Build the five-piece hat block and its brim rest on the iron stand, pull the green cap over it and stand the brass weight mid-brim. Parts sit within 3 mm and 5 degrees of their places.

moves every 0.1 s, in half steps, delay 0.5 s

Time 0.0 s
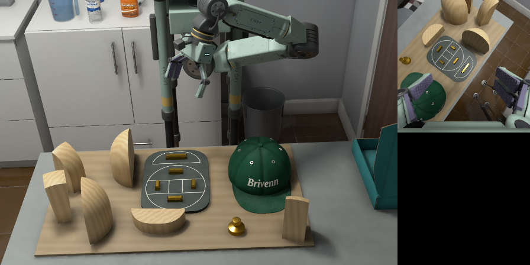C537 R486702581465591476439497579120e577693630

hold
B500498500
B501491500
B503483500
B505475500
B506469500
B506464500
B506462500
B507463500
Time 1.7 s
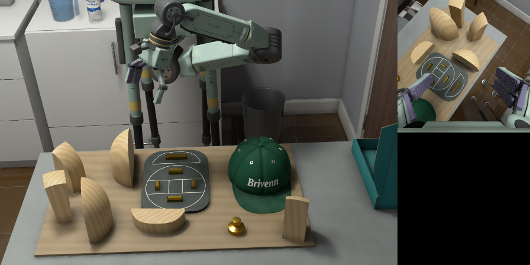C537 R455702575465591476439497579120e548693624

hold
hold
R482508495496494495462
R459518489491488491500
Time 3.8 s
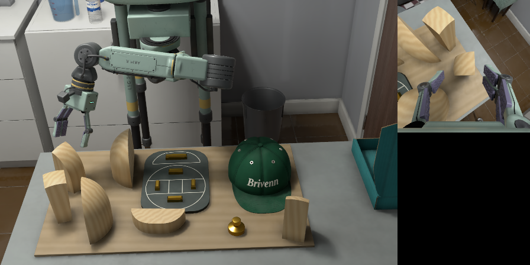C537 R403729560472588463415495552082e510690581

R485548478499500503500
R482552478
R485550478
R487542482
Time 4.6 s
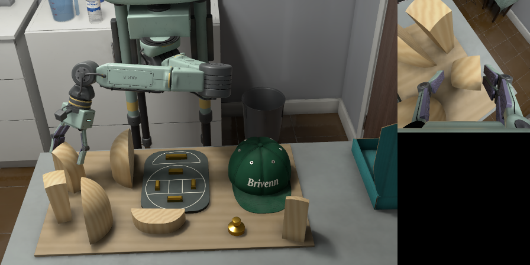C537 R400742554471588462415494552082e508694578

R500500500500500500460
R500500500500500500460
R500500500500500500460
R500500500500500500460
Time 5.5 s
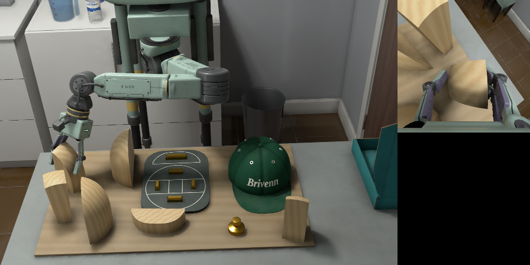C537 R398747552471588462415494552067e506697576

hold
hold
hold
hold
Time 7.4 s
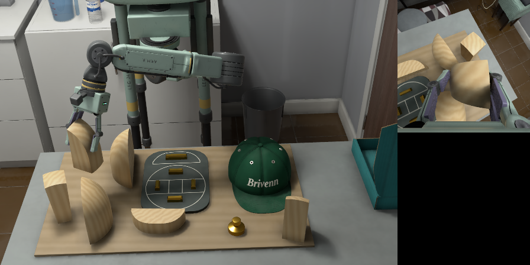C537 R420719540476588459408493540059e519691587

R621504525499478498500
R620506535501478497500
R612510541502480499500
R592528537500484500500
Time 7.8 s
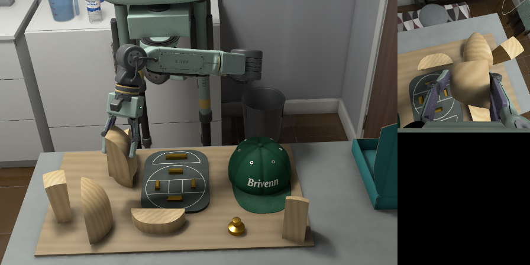C537 R447719534483588455403493523059e533695601

R573548531500488500500
R545562520502492499500
R528568511502494499500
R512558505
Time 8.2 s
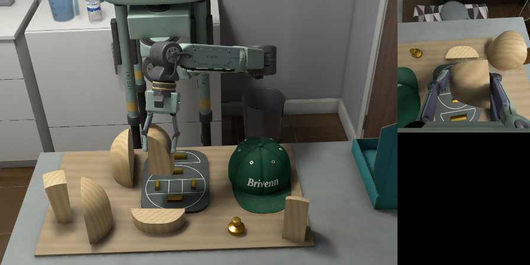C537 R473720538491588453400494507059e545702618

R503542501
R500520500
R500506500
hold
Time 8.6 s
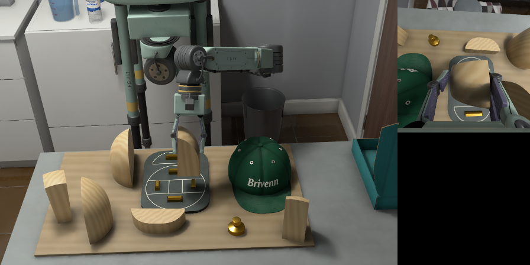C537 R489730545495588452400493498059e551711633

hold
R500502500
R500506500
R500510500
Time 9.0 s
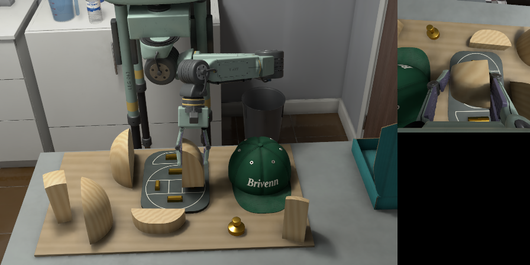C537 R491739545496588452400494497059e552716636

R501510502
R501510502
R500510500
R500510500
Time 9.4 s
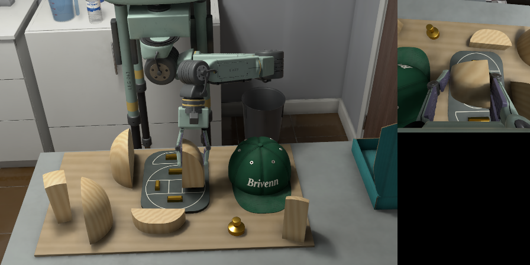C537 R491740545496588453400494497059e552716636

R501510502
R501510502
R500508500
hold
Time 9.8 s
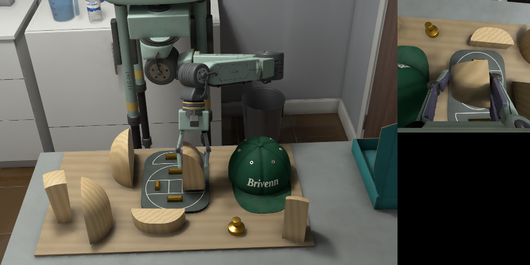C537 R491742545496588452400494497059e552718637

R500502500501502502516
hold
hold
hold
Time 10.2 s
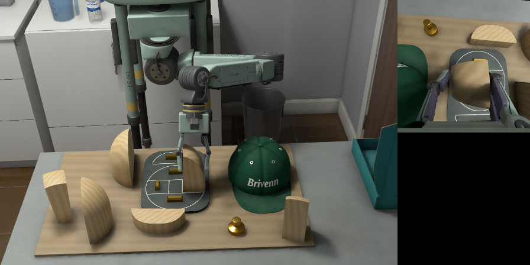C537 R491744545496588452400494497059e552719637

hold
hold
hold
hold
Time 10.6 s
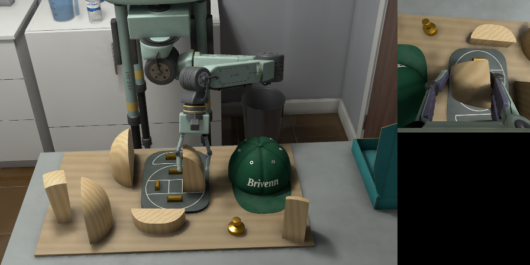C537 R491745545495588453400493497068e552720637

R500484509
R502462521e498486505
R503436534
R506418544
R510408547501500497500
R518410540502500495503
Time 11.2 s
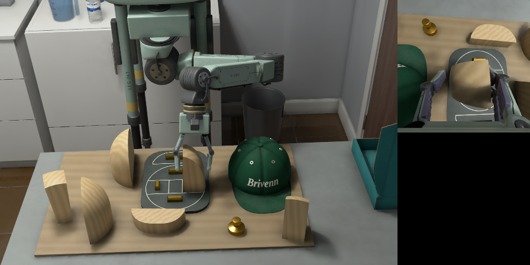C537 R491744546495588453400493497076e552720637

R536428518503500487500
R556452492504500480500
R580480463506502471500
R599498442505504464500
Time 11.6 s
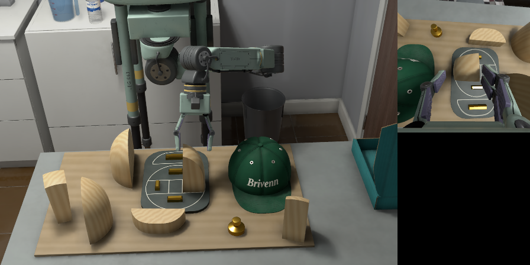C537 R492730553495588452400493497076e553714641

R605506433503504465500
R608508429501504470500
R609508426500508478500
R607508427499510485500
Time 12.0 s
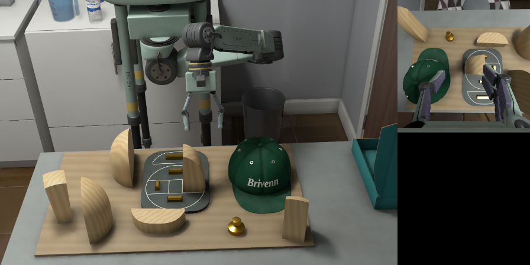C537 R502716555505589454400505498079e552704644

R605508428498512496500
R605510428498516510500
R602512430499520525500
R595514431500520536500
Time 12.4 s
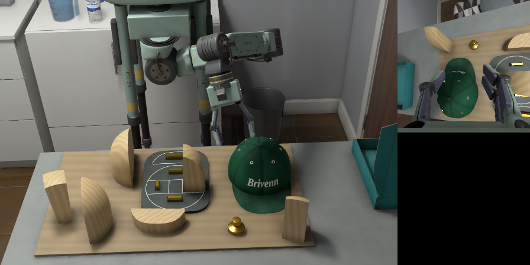C537 R524718541523587456404527502079e550700641

R577524435499518534500
R554536442500514527500
R530540456499508516500
R508534471498502505500
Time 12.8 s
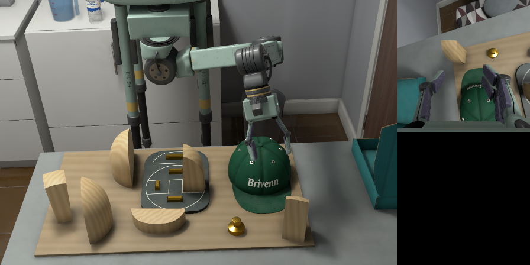C537 R546719526517587454404525512079e550704635

R502522486
hold
hold
hold
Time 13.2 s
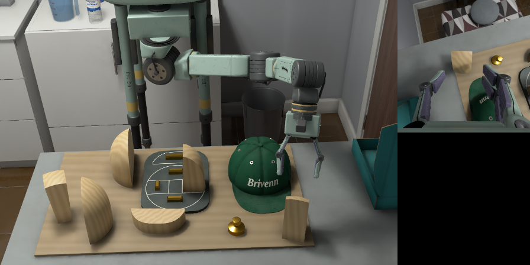C537 R561725513490589455403501524079e547709621

R496512493
R494528483498502501500
R493542477
R494550474
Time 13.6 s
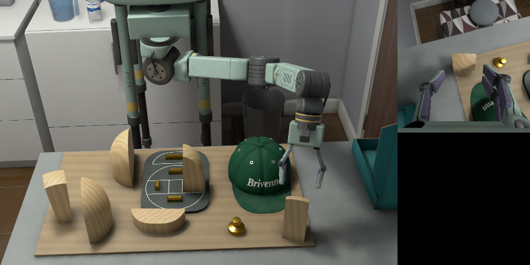C537 R561729510489588455403500525079e546711617

R494552474
R494550474
R494542478
R495528485
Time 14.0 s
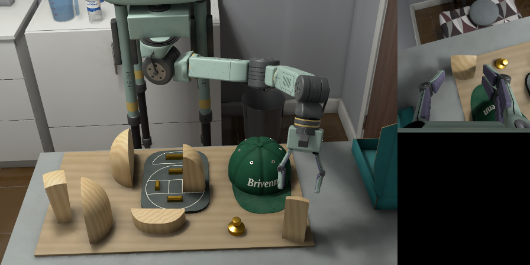C537 R561732508488588454403501525079e546713617

R499514494
hold
R500500500
R500500500501500502460
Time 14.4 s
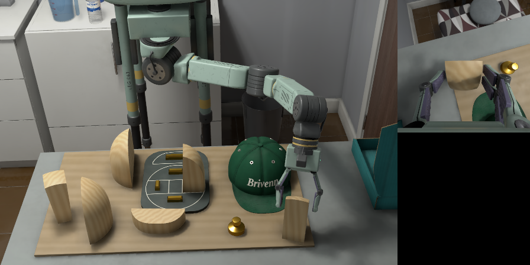C537 R559744502488588454403500526079e545719613

R500500500501500502460
R500500500500500500460
R500500500499500498460
R500500500500500500460
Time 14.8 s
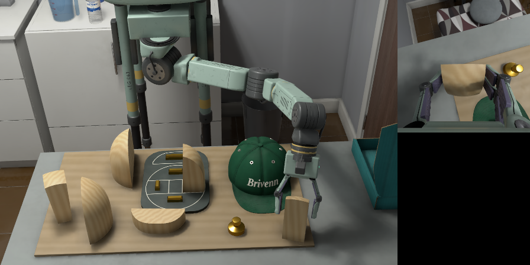C537 R559746501488588454403500525079e545720612

R500500500500500500460
R500500500500500500490
R500500500500500500490
R500500500500500500490
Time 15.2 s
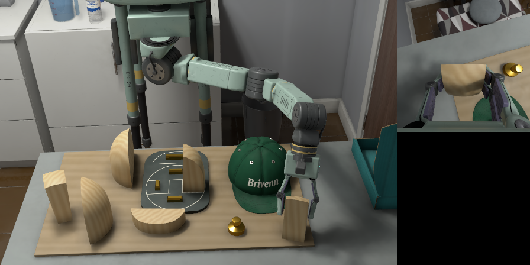C537 R559746501488588454403500525061e545720612

hold
hold
hold
hold
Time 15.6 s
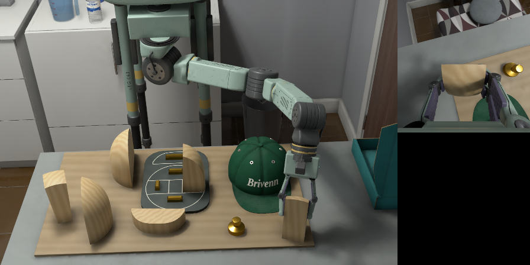C537 R559746501488588454403500525057e545720612

hold
R497482499
R490462498500496500500
R468444494500486500500e496478491
R444438485500476500500e494472492
R415450477500466500500e492470488
R396468473500456500500
R386486476500452500500
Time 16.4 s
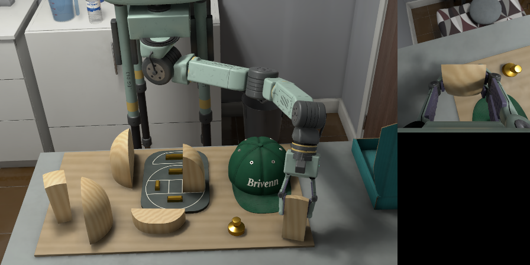C537 R558744501488588454403500525057e544719612

R380492479500450500500
R377496489501446502500
R380496501501444502500
R385496516501440502500e457470450
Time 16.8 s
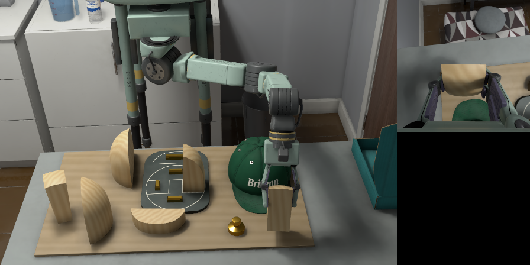C537 R544733497498588453400500504057e543713610

R386494531501438502500e452472448
R391494549500438500500
R396496565500438500500e450446467
R406496580501438502500e455444476
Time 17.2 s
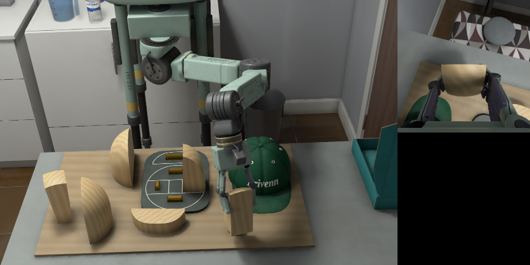C537 R518732494516588456406500466057e538707603

R417494590501440502500e458440487
R430496597501444502500e466450494
R436498605503448501500e473462495
R441502607504450503500e476454505
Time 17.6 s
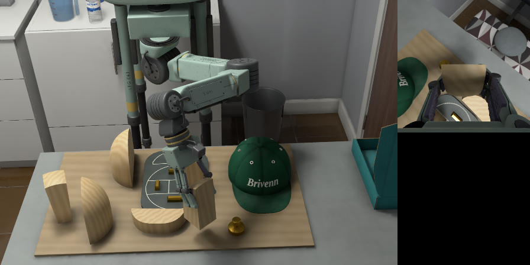C537 R494731502534588467430500429057e528700593

R449506601502452504500e479458508
R457518586501460502500e486478503
R466528568503468501500e493498495
R480534541504480503500
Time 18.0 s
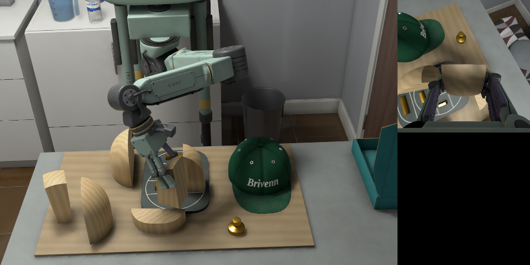C537 R477730522545588483466499406057e520688590

R492532520
R496520506
hold
hold
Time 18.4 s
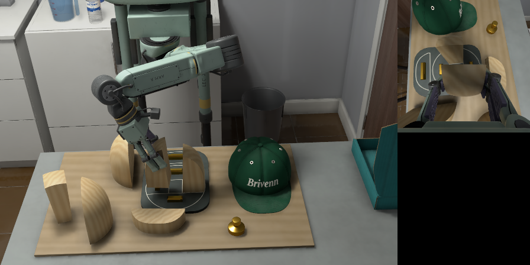C537 R467733542548588497496499400057e515681591

R500498500500498500500
hold
hold
R500500500
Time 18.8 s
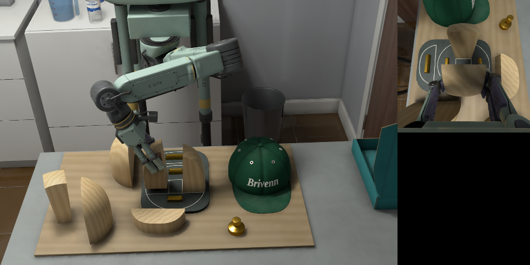C537 R465738546547588501503500400057e515682589

R500504500
R502508499
R502510499
R501510502
R501510502
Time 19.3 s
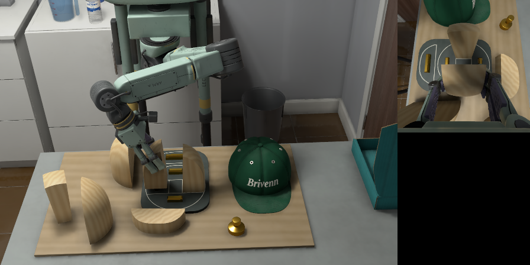C537 R465738546547588502504500400057e515682589

R500510500
R500510500
R500510500
R500510500
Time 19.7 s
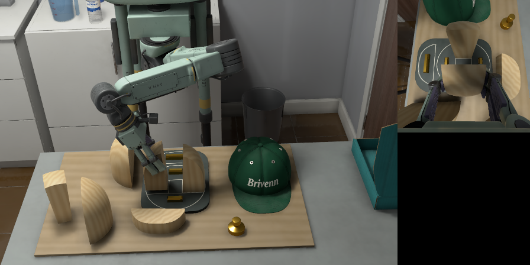C537 R465740546547588502503500400057e515683589

R500508500
R500504500498502501514
hold
R500502500500500500500
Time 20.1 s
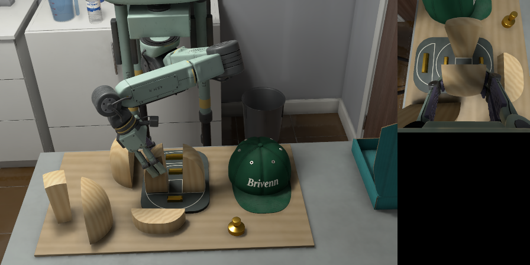C537 R466743546547588502503500400057e516684589

hold
hold
hold
R490484498
